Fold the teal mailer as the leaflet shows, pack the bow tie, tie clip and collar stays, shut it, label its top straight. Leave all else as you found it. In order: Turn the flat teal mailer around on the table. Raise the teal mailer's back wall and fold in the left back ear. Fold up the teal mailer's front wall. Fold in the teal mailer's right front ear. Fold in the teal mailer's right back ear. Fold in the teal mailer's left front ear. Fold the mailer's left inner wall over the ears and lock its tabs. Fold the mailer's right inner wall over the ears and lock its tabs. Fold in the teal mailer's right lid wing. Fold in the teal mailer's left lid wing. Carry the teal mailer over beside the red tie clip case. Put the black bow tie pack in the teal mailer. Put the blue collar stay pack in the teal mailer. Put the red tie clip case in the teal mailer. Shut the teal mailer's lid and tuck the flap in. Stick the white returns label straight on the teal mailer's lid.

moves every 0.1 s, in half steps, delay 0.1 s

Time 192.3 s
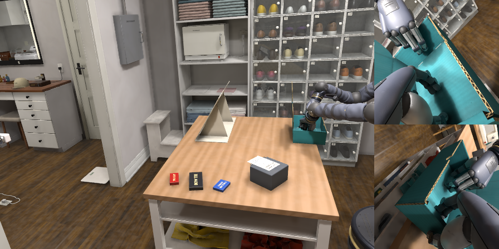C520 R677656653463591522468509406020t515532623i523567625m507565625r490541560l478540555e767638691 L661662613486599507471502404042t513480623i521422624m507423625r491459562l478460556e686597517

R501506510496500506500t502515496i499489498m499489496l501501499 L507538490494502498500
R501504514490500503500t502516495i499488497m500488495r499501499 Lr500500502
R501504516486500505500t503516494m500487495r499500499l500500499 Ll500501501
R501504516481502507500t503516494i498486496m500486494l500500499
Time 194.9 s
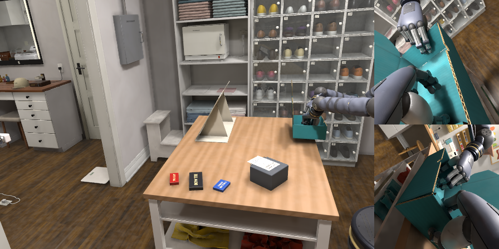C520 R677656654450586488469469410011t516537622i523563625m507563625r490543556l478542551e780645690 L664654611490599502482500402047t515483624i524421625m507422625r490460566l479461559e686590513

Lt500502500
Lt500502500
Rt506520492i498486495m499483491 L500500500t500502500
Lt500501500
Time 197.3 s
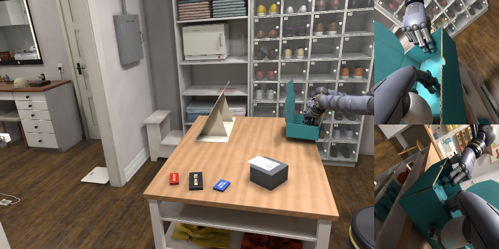C520 R679656654450586488469469410004t517539623i524558625m506557625r490543556l478542551e782645690 L665652610490599502485500401049t515485624i524421625m507422625r490460566l479461559e686588511

R502500500502492500500
R502500500502488500500t502516493i498490496m499486492
R502500500504486500500t501512496i498492497m499488494
R502498498506484498500t501513495m498488493
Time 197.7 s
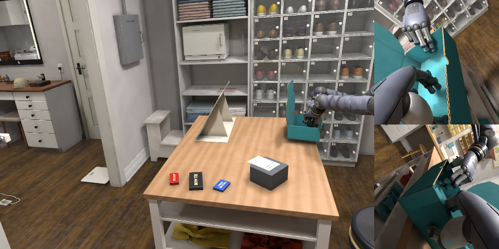C520 R679656654450586486475471408004t517539623i524558625m507557625r490543556l478542551e780645690 L665652610490599502485500401049t515485624i524421625m507422625r490460566l479461559e686588511

R502498496510488497500t501512496i499492497
R500500494510492497500
R498498496510496497500t502515494i499491496
R498498498506498496500t501513495i499492497m501489494
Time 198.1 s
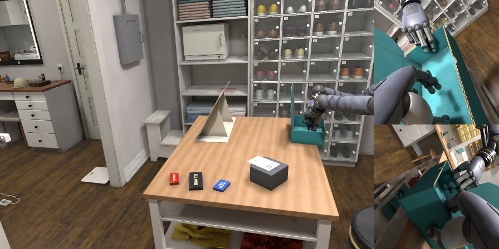C520 R679656653454588489482478404004t517538623i524558625m504557625r490543556l478542551e777642692 L665652610490599502485500401049t515485624i524421625m507422625r490460566l479461559e686588511

hold
R502500500500500500500t501512496
hold
R500500500 L500500500
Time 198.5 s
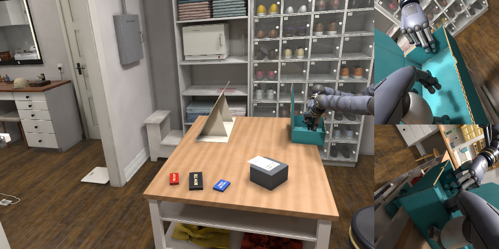C520 R679656653455589491482480404004t517538623i524558625m506557625r490543556l478542551e776641692 L665652610490599502485500401049t515485624i524421625m507422625r490460566l479461559e686588511

Rt500510497i499494498m499490495 L498506502500506502500
Rt500508498i499495498m499491495 L494514506500514502500
Rt499507498m500492495 L489524507502522502500
Rt499506498i499496498m500493496 L485530509502526504500
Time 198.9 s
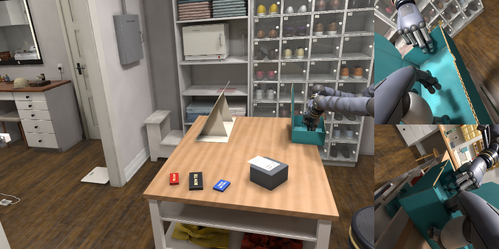C520 R679656653455589491482480404005t517538623i524558625m505557625r490543556l478542551e776641692 L664654611489599503478500403049t515485624i524421625m507422625r490460566l479461559e686589512

Ri499496499 L487532507502522504500
Rt499505498 L492530501502514502500
R500500498502502496500t499505499 L496526498
R500500498505506490500i500497499 L498526496500502502500
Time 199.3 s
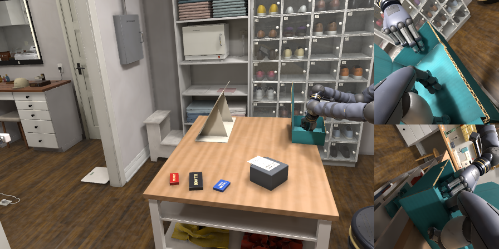C520 R679656653455589491481481404005t516538623i523559625m506557625r490543556l478542551e776641692 L662661612488599506464501407049t515485624i524421625m507422625r490460566l479461559e686596516

R500500496505508482500 L498524498
R498500496508512477500m500494497 L498530494498500500500e500506504
R496502498510514473500t501507498i499497499m500493497 L496532494
R496502498510514471500t502509497i499496498m500493496
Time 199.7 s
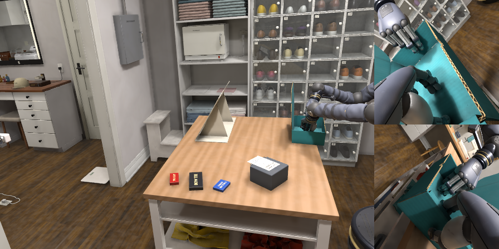C520 R679656653467594499472489405006t515537624i524558625m506557625r490543556l478542551e771639692 L662661612487599507464502407049t515485624i524422625m507422625r490460566l479461559e686597516

R498504496508512471500t502510496i499495498m499492495
R498508498508512473500 Li500500501
R498512500504508480500t503512496m499491496
R500520500499504488500
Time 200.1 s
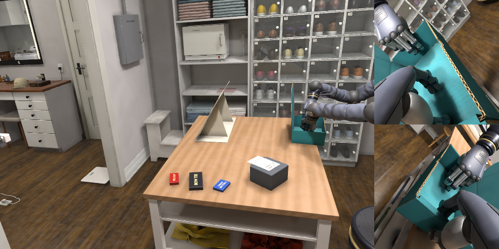C520 R679656652485599507463501407005t514536623i523557624m505556624r490544555l478542551e764635691 L662661612487599507464502407049t515485624i524422625m507422625r490460566l479461559e686597516

R502526502497502492500t504513496m500492497
R502534504495500492500i500497499
R502538504495500492500t503514495i499495499m501494498
R502542504495500492500
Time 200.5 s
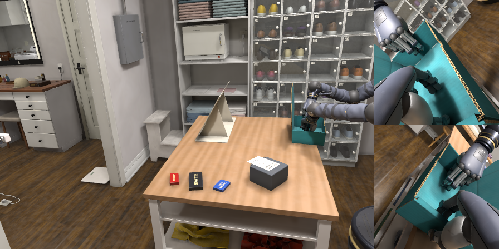C520 R679656652487599505462500407005t513535624i523556624m505555624r490544555l478542551e762635691 L662661612487599507464502407048t514485624i523421625m507422625r490460566l479461559e686597516

R502544504 Lt502500501i501500501
hold
hold
hold
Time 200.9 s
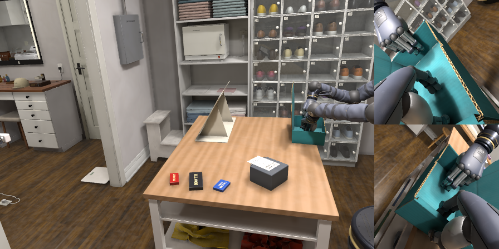C520 R679656652486599505462499407005t513535624i523555624m507554624r490544554l478542551e763635690 L662661612487599508464502407048t514484625i523422626m507422625r490460566l479461559e686597516

R502540506t502511497i500498499m499497499r500500501
R502536506t501503500i500499500m500499500 Li502500500
R502530506t500499500i500501500m500501500r500500501
R502524506t500498500i500502500m501502500r500500501 Lt502501500
R502518506t500497500i500504500m500504500r500500501 L498534496t502501500i501501500
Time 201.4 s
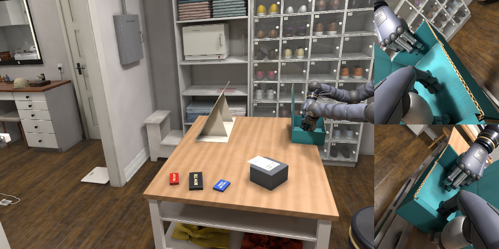C520 R679656652487599505462499407008t513533624i523555624m506555624r490544554l478542551e762635691 L662661612487599507464502407048t515484625i524421626m507422625r490460566l479461559e686597516

R502514506t501496500i500506500m500506500
R502508506t501491500i500510500m500512500r500498505l500500503
R502500506t502494500i501509501m500510501r500497509l501498505
R502486504498500498500i501507501r500498507l501498506
